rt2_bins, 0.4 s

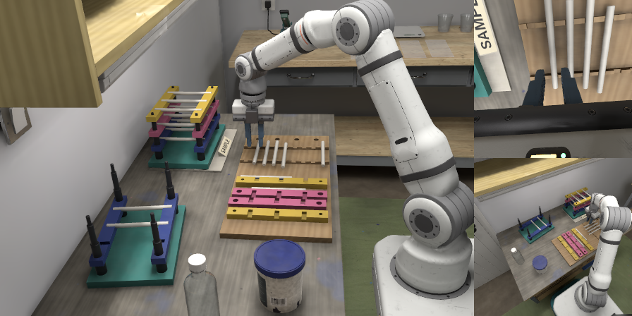R 480 -361 71, 0 0 -100, -100 0 0, 22. Base. Camera 307 855 706, 16 -86 -49, -99 -15 -6

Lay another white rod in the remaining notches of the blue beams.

0 127 128 102 128 128 128 204 128 128 128
